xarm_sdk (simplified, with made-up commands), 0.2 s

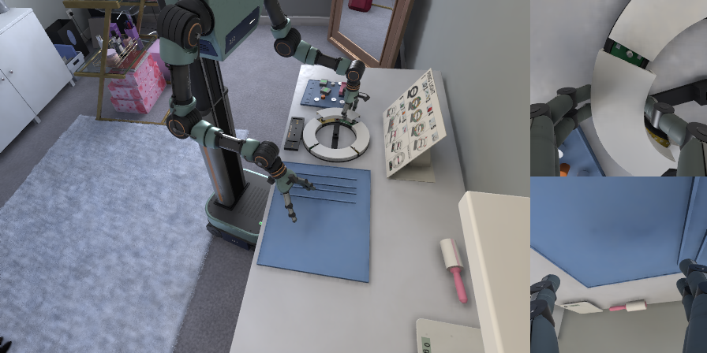R 470 -290 137, 55 0 -83, 0 100 0, 126, tips 0 -75 146, 12 74 147, -12 74 147. L 445 325 58, -3 1 -100, -13 -99 -1, 51, tips 0 34 145, 12 -33 146, -12 -34 146. Base. Camera 736 -923 1121, -35 54 -77, 89 46 -8
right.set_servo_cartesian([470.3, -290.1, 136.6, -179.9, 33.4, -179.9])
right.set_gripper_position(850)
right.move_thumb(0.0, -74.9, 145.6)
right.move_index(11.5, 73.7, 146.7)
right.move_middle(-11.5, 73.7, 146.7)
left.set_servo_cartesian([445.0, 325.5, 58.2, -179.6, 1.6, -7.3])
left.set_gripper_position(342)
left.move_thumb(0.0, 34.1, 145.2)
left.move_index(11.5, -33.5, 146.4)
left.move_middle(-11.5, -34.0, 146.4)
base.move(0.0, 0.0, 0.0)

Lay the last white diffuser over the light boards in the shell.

right.set_servo_cartesian([470.2, -290.2, 136.8, -179.9, 33.4, -179.9])
right.move_index(11.5, 73.6, 146.8)
right.move_middle(-11.5, 73.6, 146.8)
left.set_servo_cartesian([444.3, 325.1, 52.1, -179.6, 1.7, -7.3])
left.set_gripper_position(241)
left.move_thumb(0.0, 13.6, 139.4)
left.move_index(11.5, -16.9, 142.6)
left.move_middle(-11.5, -17.4, 142.6)
